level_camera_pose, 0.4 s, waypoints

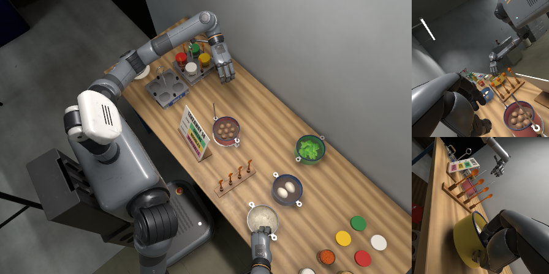R 112 1230 121, 30 88 37, -9 -36 93, 0, tips 17 36 123, 24 52 123, 6 52 123, -14 59 121. L -20 1046 730, 11 91 -40, -32 42 85, 26, tips 17 -26 123, 25 -68 125, 6 -68 124, -15 -69 121. Camera 1297, -8 91 40, 100 8 0
R528807280530588537491464593000t500500500i500500500m500500500r500500500 L495761432511591460468542585026t500500500i500500500m500500500r500500500

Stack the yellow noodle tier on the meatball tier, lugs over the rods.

R527785288530588536491465593000t503525489i499488495m500496498r500495498 L495762433r500501500
